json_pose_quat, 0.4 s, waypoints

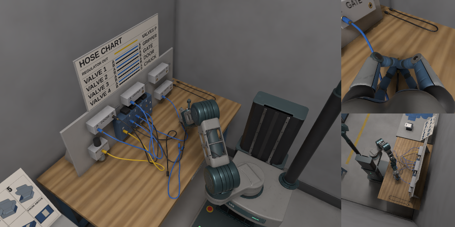R -230 -478 61, -68 -43 -59, -3 82 -57, 11, tips 0 -12 151, 5 0 148, 0 18 155, -18 0 155. Base. Camera 788 41 1146, -62 -39 -69, -54 84 1
{"arm": {"position": [-0.230, -0.478, 0.061], "rotation": [0.354, -0.098, -0.886, 0.283], "gripper": 0.011, "thumb": [0.000, -0.012, 0.151], "index": [0.005, 0.000, 0.148], "middle": [0.000, 0.018, 0.155], "ring": [-0.018, 0.000, 0.155]}, "base": [0.000, 0.000, 0.000]}

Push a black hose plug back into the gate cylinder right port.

{"arm": {"position": [-0.316, -0.534, 0.119], "rotation": [0.273, 0.108, -0.892, 0.345], "gripper": 0.000, "thumb": [0.000, 0.000, 0.144], "index": [-0.011, 0.000, 0.137], "middle": [0.000, -0.012, 0.134], "ring": [0.013, 0.000, 0.134]}}
